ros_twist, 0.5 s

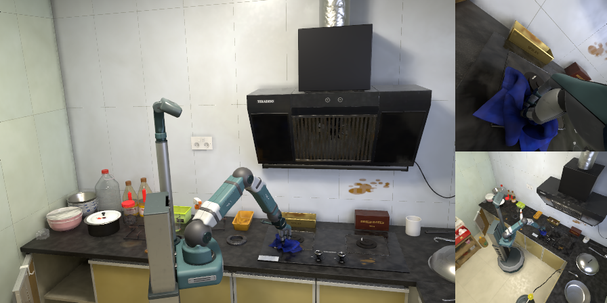R 554 422 32, 1 0 -100, 77 63 1, 0, tips 16 36 125, 22 50 126, 4 48 124. Base. Camera -9 -1489 1041, 13 96 -23, 99 -15 -5

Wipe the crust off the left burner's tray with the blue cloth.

twist: {linear: {x: 0.144, y: -0.073, z: 0.001}, angular: {x: -0.01, y: 0.00, z: -0.21}}
gripper: {position: 0.000}
thumb: {thumb_x: 0.000, thumb_y: 0.000, thumb_z: 0.000}
index: {index_x: 0.000, index_y: 0.000, index_z: 0.000}
middle: {middle_x: 0.000, middle_y: 0.000, middle_z: 0.000}
cmd_vel: {linear: {x: 0.000, y: 0.000}, angular: {z: 0.000}}
